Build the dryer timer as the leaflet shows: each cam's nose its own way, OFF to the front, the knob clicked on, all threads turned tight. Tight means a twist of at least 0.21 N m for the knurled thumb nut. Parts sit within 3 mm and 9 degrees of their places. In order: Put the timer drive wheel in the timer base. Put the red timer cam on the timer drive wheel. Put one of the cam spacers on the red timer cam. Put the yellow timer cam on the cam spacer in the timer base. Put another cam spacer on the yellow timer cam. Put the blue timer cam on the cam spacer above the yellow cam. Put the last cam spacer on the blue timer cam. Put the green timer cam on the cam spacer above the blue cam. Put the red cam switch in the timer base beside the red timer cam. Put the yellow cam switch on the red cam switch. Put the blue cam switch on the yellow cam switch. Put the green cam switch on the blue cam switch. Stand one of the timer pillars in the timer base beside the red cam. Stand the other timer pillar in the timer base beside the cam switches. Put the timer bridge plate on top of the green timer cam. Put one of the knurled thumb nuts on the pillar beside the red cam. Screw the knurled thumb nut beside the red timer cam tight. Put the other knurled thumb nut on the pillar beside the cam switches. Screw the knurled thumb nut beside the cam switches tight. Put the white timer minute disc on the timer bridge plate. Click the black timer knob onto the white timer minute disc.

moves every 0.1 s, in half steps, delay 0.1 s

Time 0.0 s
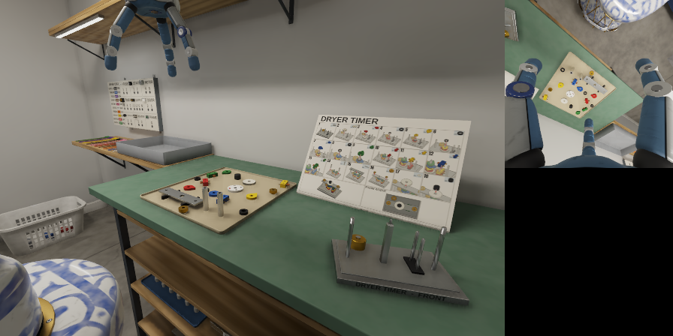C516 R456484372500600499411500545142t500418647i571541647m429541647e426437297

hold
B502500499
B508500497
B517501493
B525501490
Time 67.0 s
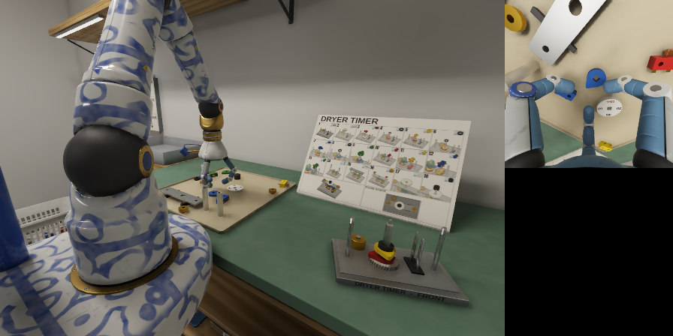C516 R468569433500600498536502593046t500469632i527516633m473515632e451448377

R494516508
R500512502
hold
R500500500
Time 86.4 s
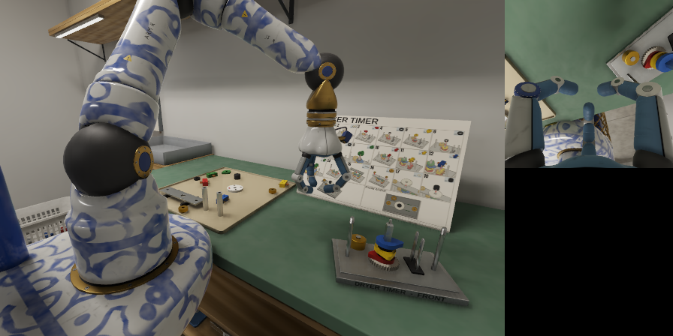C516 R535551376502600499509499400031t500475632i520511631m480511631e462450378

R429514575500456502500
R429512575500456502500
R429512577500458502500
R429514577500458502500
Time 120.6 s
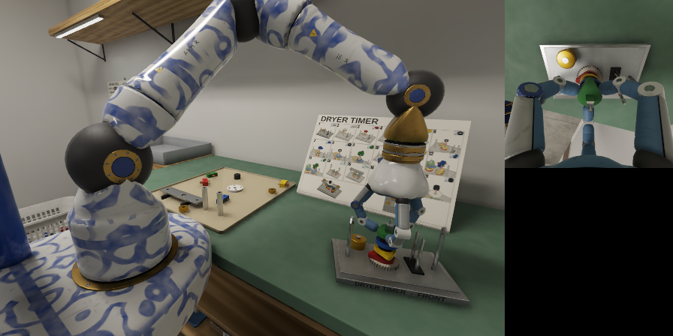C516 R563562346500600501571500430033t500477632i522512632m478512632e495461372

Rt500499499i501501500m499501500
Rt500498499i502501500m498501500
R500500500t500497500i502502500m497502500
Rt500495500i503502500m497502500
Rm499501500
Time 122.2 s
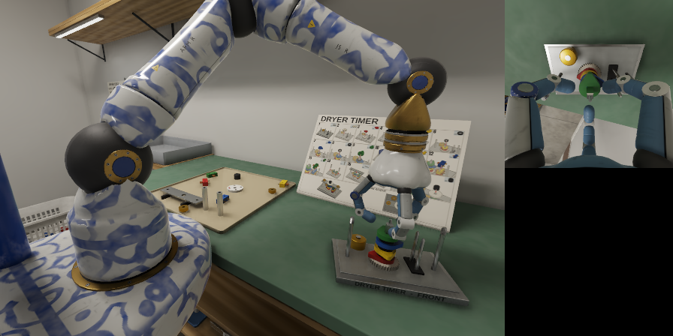C516 R563553346501600501571500430044t500470633i526515632m474515633e491457370

R500458500
R500480500
R500494500
hold
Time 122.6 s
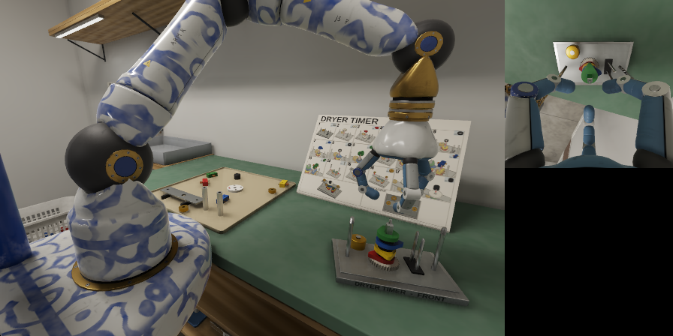C516 R563545346501600501571500430044t500470633i526515632m474515633e489455369

hold
Rt500498502i502501502m498501502
Rt500488509i511507510m488506510
Rt500474514i528516516m472516515
Rt500456511i536521512m464521512
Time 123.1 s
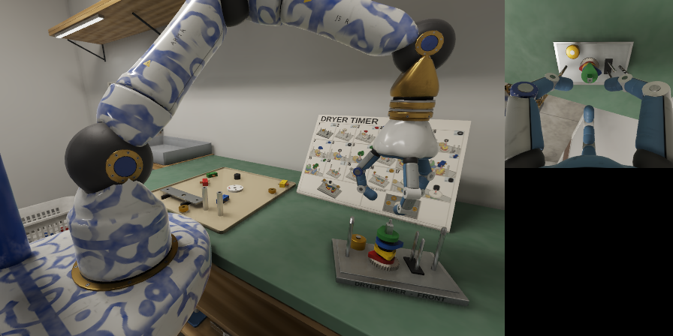C516 R563545346500600501571500430071t500457642i538522643m462522643e489455369

Rt500464505i532519504m468519504
Rt500476500i520512499m480511499
Rt500490498m491505498
hold
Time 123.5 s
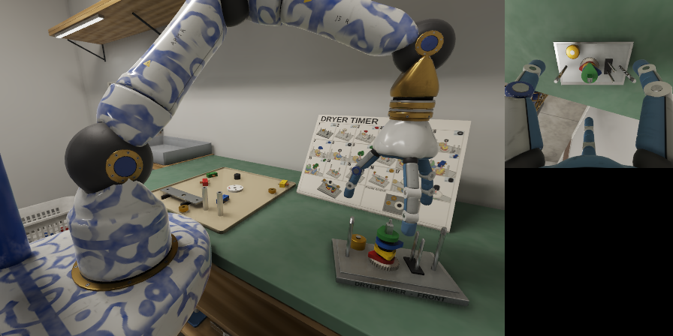C516 R563545346500600501571500430142t500421648i569540647m431540647e489455369

hold
R498488502500498500500
R494480506500494498500t500505500i498498500m502499500
R482484518500482498500t500511501i493495500m507496500
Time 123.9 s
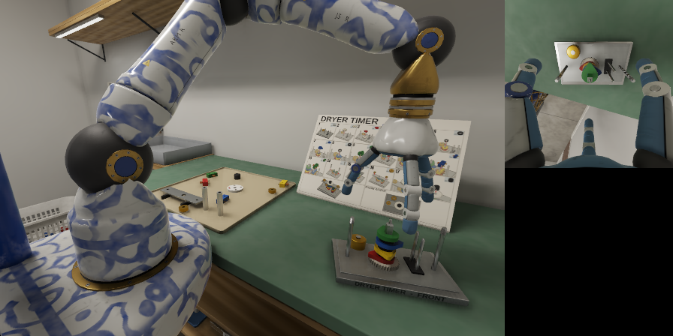C516 R562543347501600501572500431142t500419646i570541647m430541647e488454369

R469494533500470500500t500513500i490494499m510494500
R457504549500458498500t500510500i491495499m510494500
R447510559500448498500t500506499i491495499m509495499e446472497
R439510563500444498500t500504500i490494500m510495500e444474493
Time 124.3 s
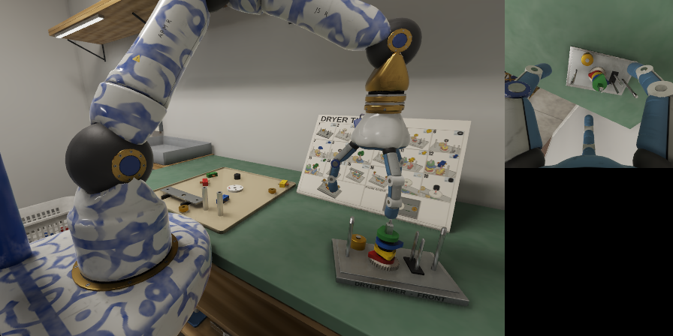C516 R555543355502600501588499452121t500433647i560534647m441534647e481450368

R439510563500442498500t500504500i489494500m510494500
R439512565500442498500t500505500i489494500m511494500
R439512565500442498500t500507500i490494500m510494500
R441510565500442498500t500508500i489494500m510494500
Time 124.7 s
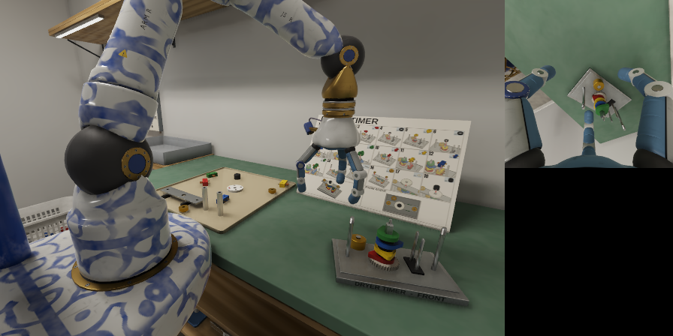C516 R540546371504600502600496500095t500440647i546526647m454527647e466443363

R439510565500442496500t500509500i489494500m510494500
R439512565500442496500t500509500i490494500m510494500
R439512565498442498500t500509500i490494500m510494500
R439510565498442498500t500509500i496497500m505497500
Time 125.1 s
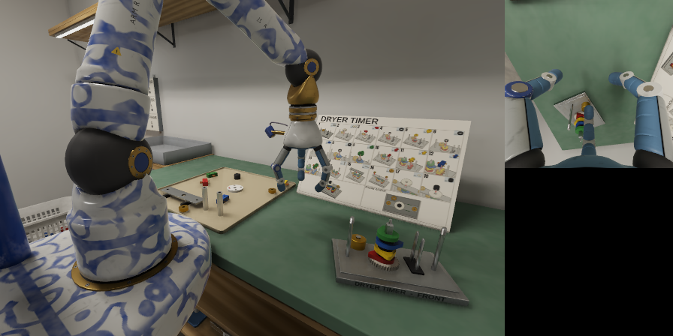C516 R526548385505600503590494544069t500451647i534519647m466520647e460441358

R439510565498442496500t500512500i496498500m505497500
R439510565498440496500t500512500i497498500m504498500
R439510565500440496500t500501500m503498500
R441512563500442496500t500502500i493496499m506496499
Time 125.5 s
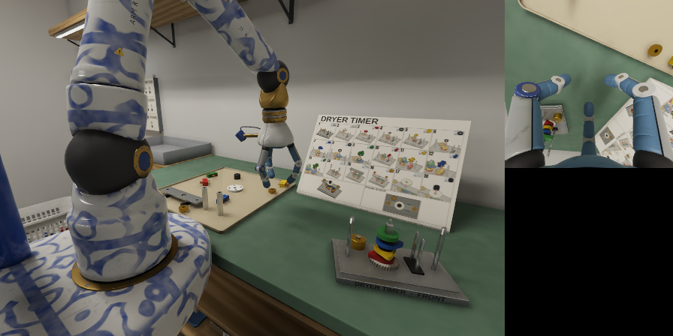C516 R514550398507600504565493576055t500463647i530517647m470517647e457440357

R439512563498444496500t500504500i499500500m501500500
R439512567498442496500t500506499i497498499m504498499
R439510565498440496500t500502500i502501500m498501500
R439510563498442496500t500502500
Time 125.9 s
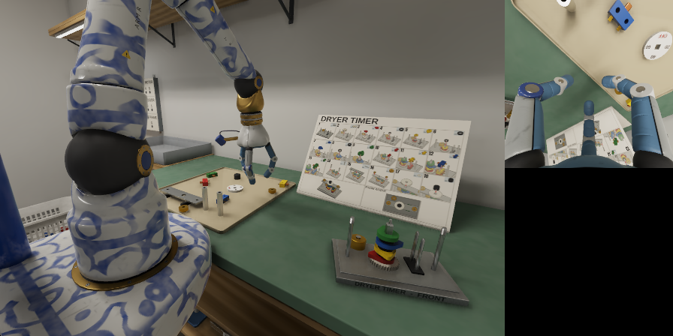C516 R499553414508600505520493598047t500466646i527515646m474515646e453441361

R439512565496442496500
R439510565496442494500t500501500e481510534
R439510565498442494500
R439510563498442496500
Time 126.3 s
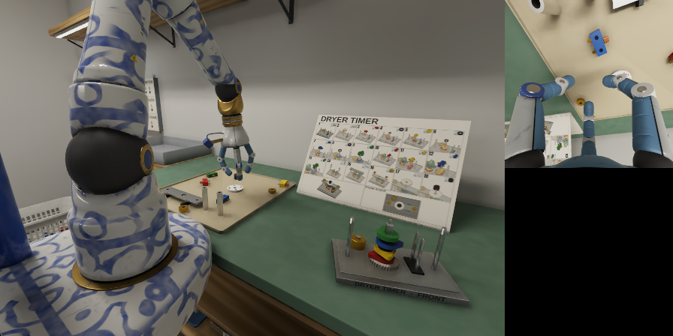C516 R487555427510599506480496598049t500467647i528516646m472516646e451442366

R441512563496442496500
R439512565496442494500
R439512565498444494500
R439510565498442494500
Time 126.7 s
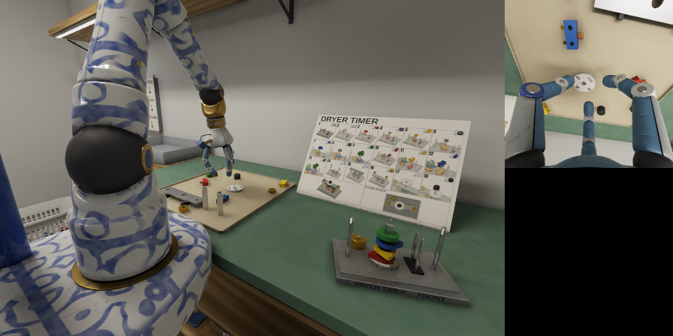C516 R474558441511599507440501580050t500467647i528516646m472516646e447446374

R441510565496442494500
R443510561496444494500
R447510555496450494500
R459514543498462496500
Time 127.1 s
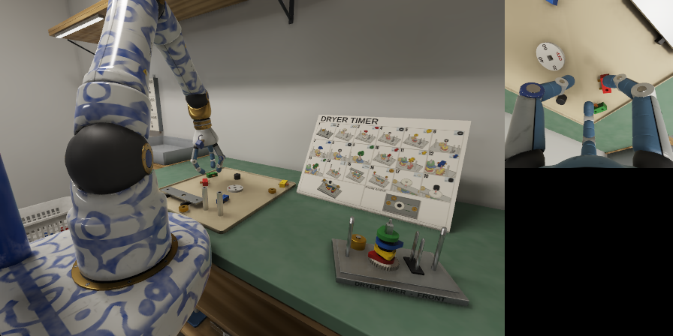C516 R461561455512599508412507546050t500467647i528516646m472516646e445451383

R473518530500472496500
R486518516500484498500
R494514506e492508510
R498508500e492504504
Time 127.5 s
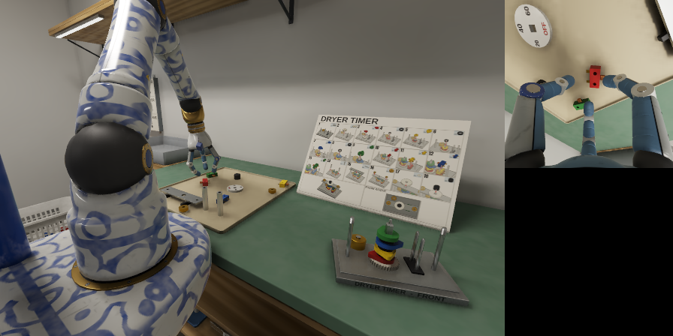C516 R456565461513599509405510530050t500467647i528516646m472516646e443455389

R500504498
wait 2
R500500500
hold
R500502500
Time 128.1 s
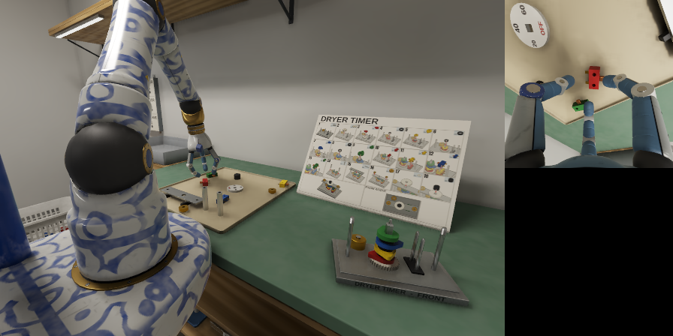C516 R456566461513599509405510530050t500467647i528516646m472516646e442456389

R500508502
R502518502
R502528502
R500530502
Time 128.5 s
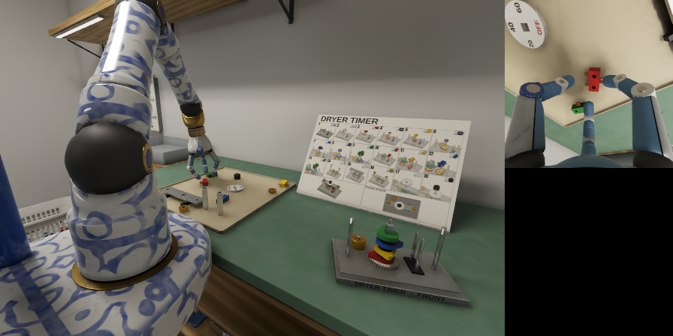C516 R456569461513599509405510530050t500467647i528516646m472516646e442457391

R500526502
R502520502
R502512500
hold
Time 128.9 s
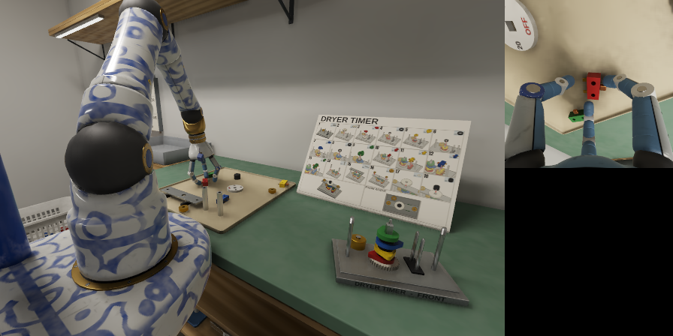C516 R456574462513599509405510530050t500467647i528516646m472516646e442459394

hold
Rt500503500i498499500m502499500
Rt500505500i496498500m504498500
hold
Rt500505500i496498500m504498500
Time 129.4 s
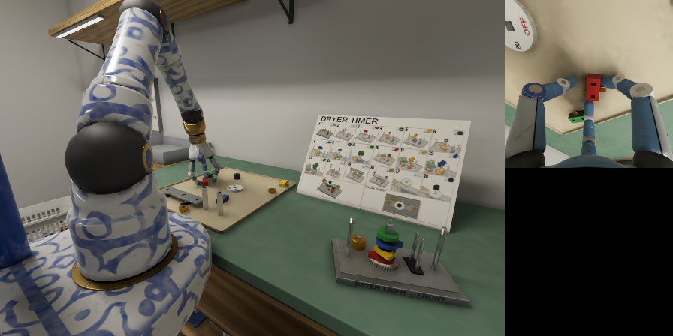C516 R456574462513599509405509530044t500470647i526515646m474515646e442459394

Rt500505500i496498500m504498500
Rt500505500m504498500
Rt500505500i501500500m499500500
Rt500505500i501501500m499501500
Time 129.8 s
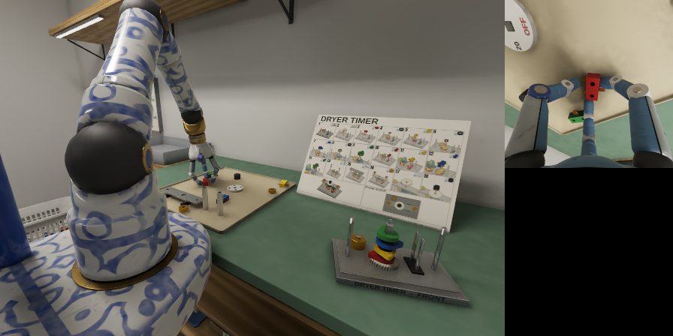C516 R456574462513599509405509530036t500476646i524513647m477513647e442459394

Rt500505500
Rt500505500
Rt500505500
Rt500505500
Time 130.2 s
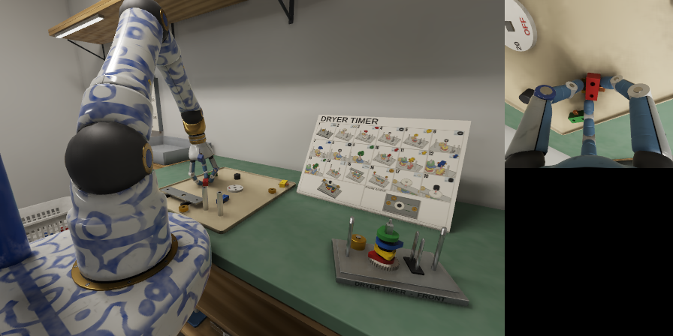C516 R456574462513599509405509530033t500483647i524514647m476514647e442459394

Rt500505500
Rt500505500
Rt500505500
Rt500501500i499499500m502499500
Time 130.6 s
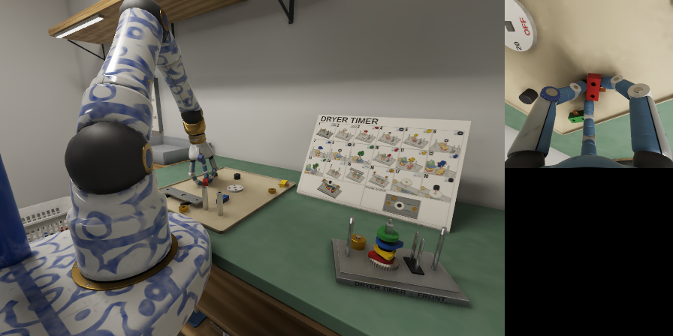C516 R456574462513599509405509530030t500489647i525515647m475514647e442459394

Rt500502498i494496498m506497498
Ri495496498m505497498
Rt500503498i494497498
Rm504498499
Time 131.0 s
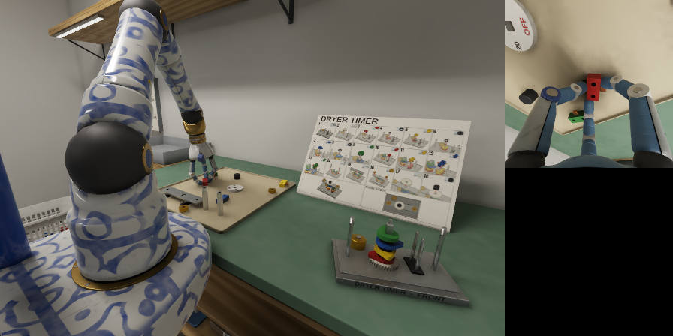C516 R456574462513599509405509530028t500489646i524513646m477513646e442459394

Rt500504499i494497498
Rm505498499
hold
R500496500i494496498
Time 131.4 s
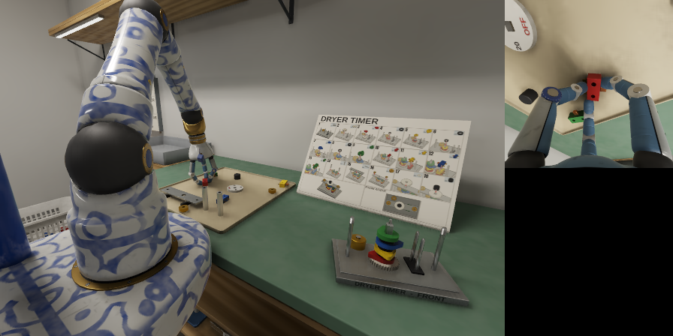C516 R456574462513599509405509530027t500489646i524514646m477513646e442459394

R500486498
R504472496
R518456484500502500500
R533446467500504500500
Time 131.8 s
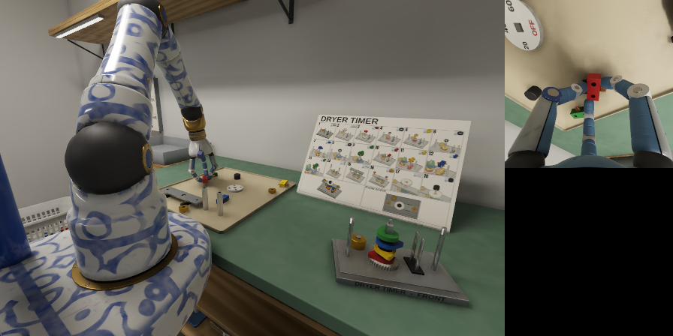C516 R457570461513599509405509530027t500489646i524514646m477513647e442458392

R555456445500506500500
R575472425498508500500
R585482417498508502500
R589484414500510502500
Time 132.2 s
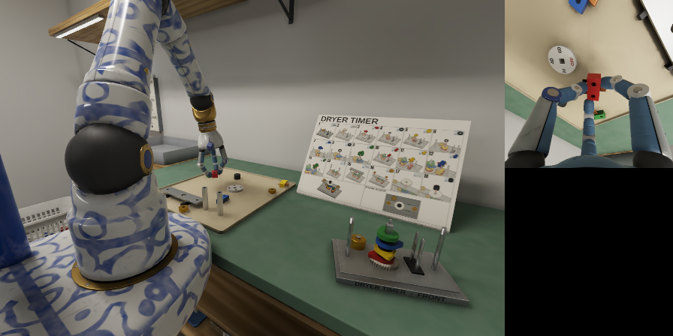C516 R470561448513599508407509535027t500489646i524514646m477513647e447450381

R589484414500510500500
R587484414498510500500
R589484414498510500500
R589484414498510500500
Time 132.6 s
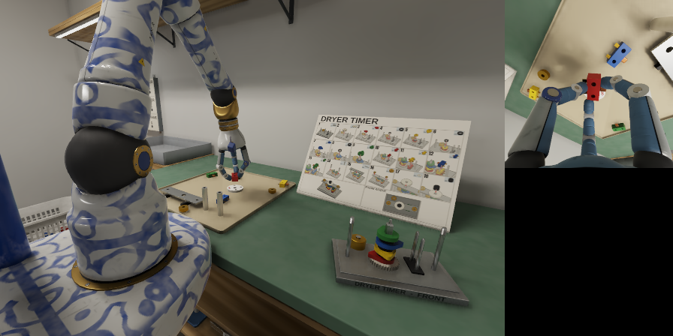C516 R492557426512599508410508543027t500489646i524514646m477513647e456442366

R589484414498510500500
R587484414498510500500
R587484414500510500500
R587484414500510500500
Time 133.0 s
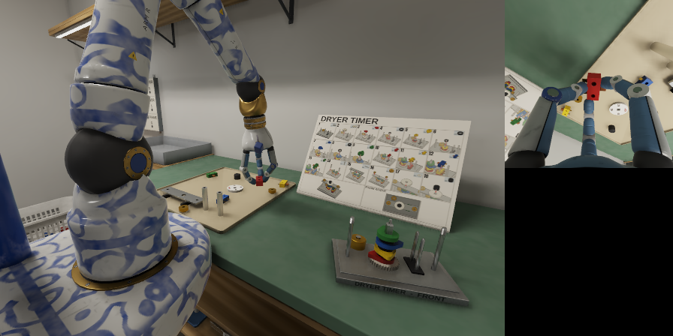C516 R511554407512599507413507549026t500490646i524514646m478513646e460440357

R591484414498510500500i495497499m504499499e514500486
R589484416498508500500t500502499m503499499e518502494
R587484414498508498500t500503499m504499499
R588484412498510498500i494496498
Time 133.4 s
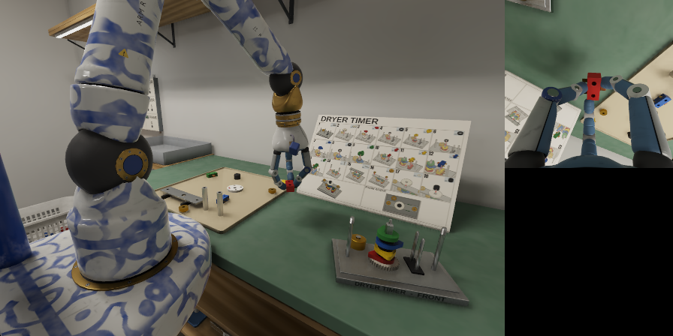C516 R529551391512599506416506554027t500490646i524514647m478513646e463440355

R587484414498510500500m504498498
R587484414500510500500m503498499
R589484414500510498500t500502499i495497498m503499499
R589484414498510498500
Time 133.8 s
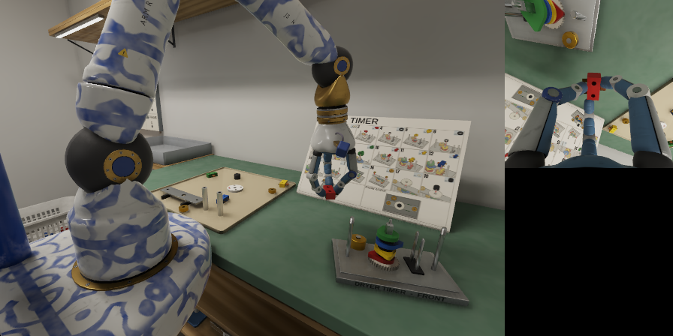C516 R548547372512599506421506560026t500490647i524513647m478513646e471442354

R587484414498510500500
R587484414500510500500
R583486421500510498500
R573492429500508498500
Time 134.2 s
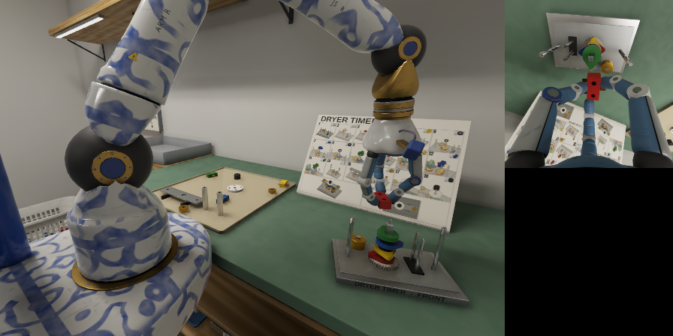C516 R569544351512599504426506567027t500489647i524513647m478513646e487448352

R551512451e546528499
R531528469500504498500m502499499
R514526488m503499499
R504518496
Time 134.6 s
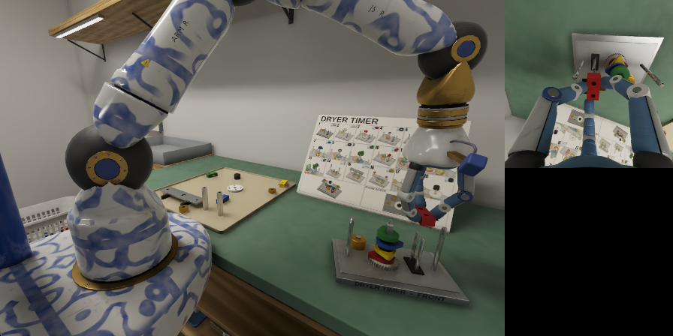C516 R577548343512599504428506569027t500489647i524513647m478513646e496453352

R500512500m503499499
hold
R500502500
hold
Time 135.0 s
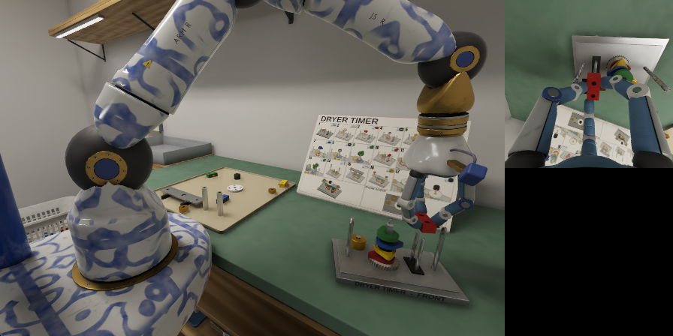C516 R577550343512599504428506569027t500489647i524513647m478513646e496454352

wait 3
R500504500500500502500
R500508500502500504500
R500510500502502504500
R500510500502502504500
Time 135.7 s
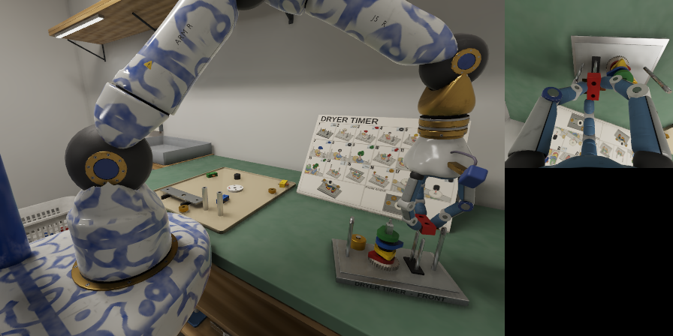C516 R577551343511599505428504569027t500489647i524513647m478513646e498455352

R500510500
R500510500
R500512500
R500512500
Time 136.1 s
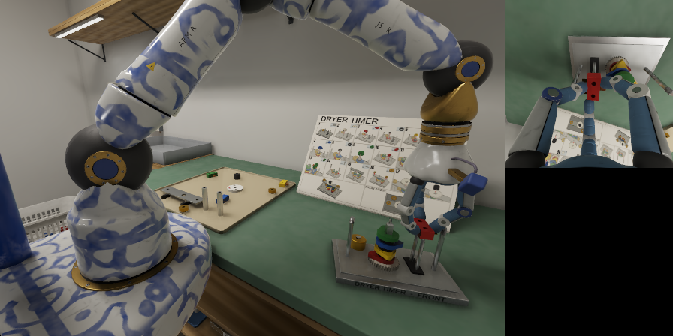C516 R577553343509599505428503570027t500489647i524513647m478513646e499456352

R500512500
R500510500
hold
hold
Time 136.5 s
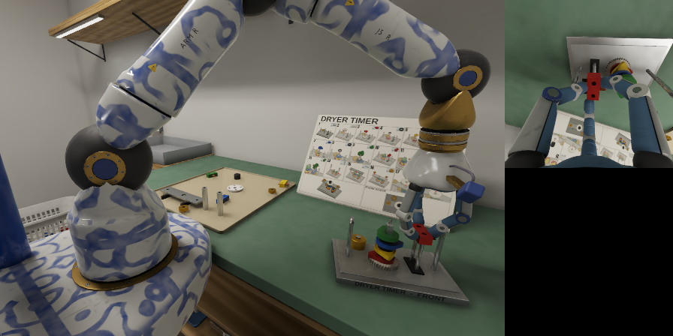C516 R577556343509599505428503570027t500489647i524513647m478513646e500457352

hold
R500510500m502498500
R500522500
R500534500
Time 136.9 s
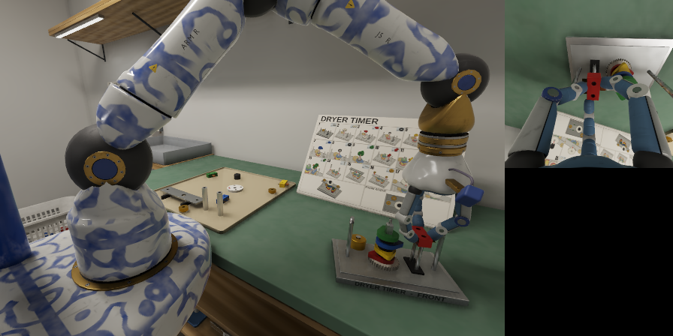C516 R577558343509599505428503570027t500489647i524513647m477513647e501457352

R498542500
R500542500
R500540500
R500530500
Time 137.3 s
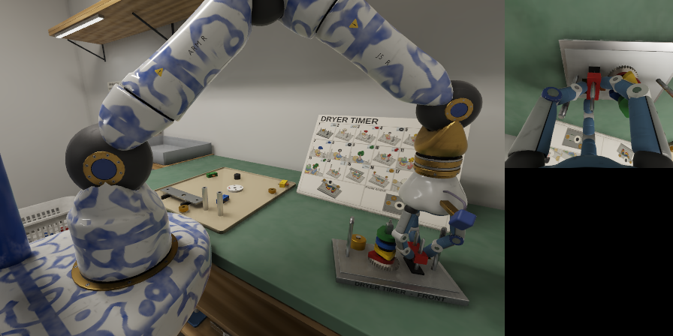C516 R577566343509599505428503570027t500489647i524513647m477513647e503460352

R500518500i496497499m502500499
R500508500t500501500i499499500m501500500
Rt500499500i501500500m499500500
Rt500498500i501501500m499501500
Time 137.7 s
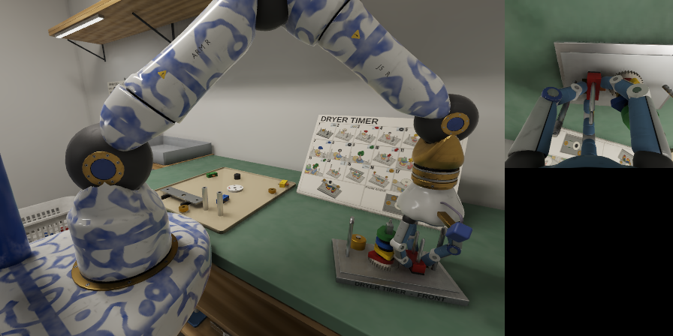C516 R577570343509599505428503570028t500489647i524514647m477513647e505462352

Rt500498500i502501500m498501500
Rt500497500i502501500m497502500
Rt500493500i505503500m495503500
Rt500483500i508505500m492504500
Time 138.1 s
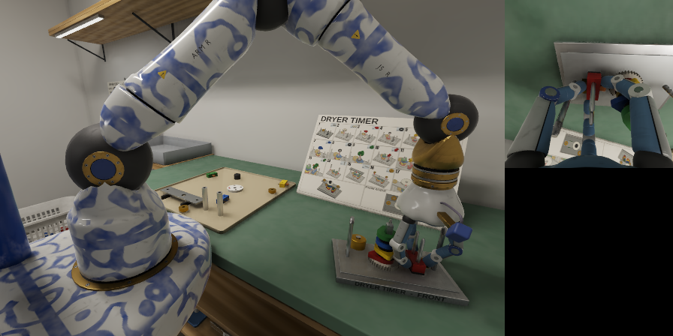C516 R577570343509599505428503570035t500485647i527515647m474515647e505462352

Ri506504500m495503500
Rt500489500i503502500m499501500
Rt500494500m502499500
Rt500499500m504498500
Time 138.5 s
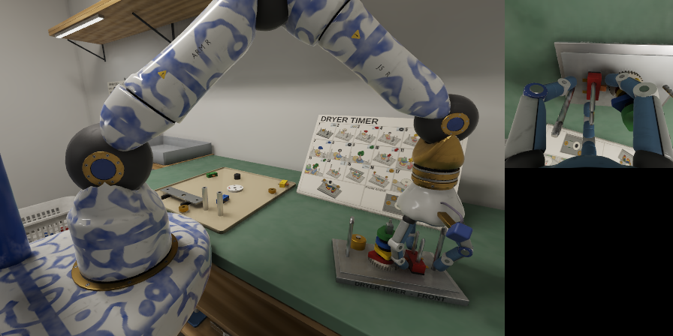C516 R577570343509599505428503570052t500470647i532518647m470517647e505462352

hold
hold
Ri501501500
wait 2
R498486500
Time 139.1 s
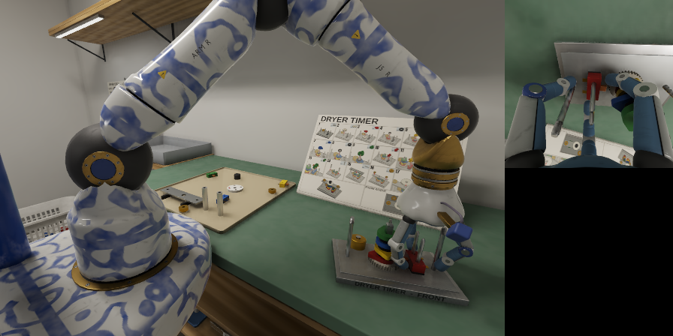C516 R577570343509599505428503570050t500469647i532518647m473515647e505462352

R498470500
R500444502i500501500
R500420502i498499500
R494410504500504500500i497498500e464472505
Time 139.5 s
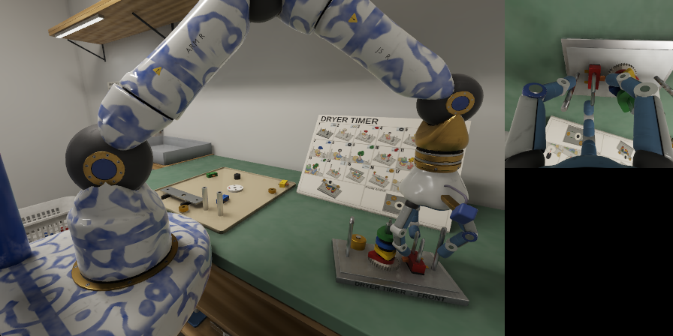C516 R577558343509599505428503570050t500469647i532519647m473515647e500457351

R488414510502512502500t500498500i498499500m498501500
R474442528502526504500i498499500
R463472541502540506500i498499500
R451494555504550508500
